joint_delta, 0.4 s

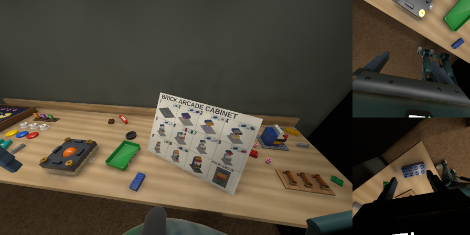R joints 111 120 -112 87 -100 86 -85, 168 -676 898, 0 0 -100, -81 58 0, 78. L joints 144 88 -120 120 104 -109 33, 321 399 1102, 1 -1 -100, 0 -100 1, 110. Torso joints 413. Base. Camera 116 -12 1356, 80 -11 -59, -14 -99 0

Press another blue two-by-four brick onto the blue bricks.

R496512475497500469486496
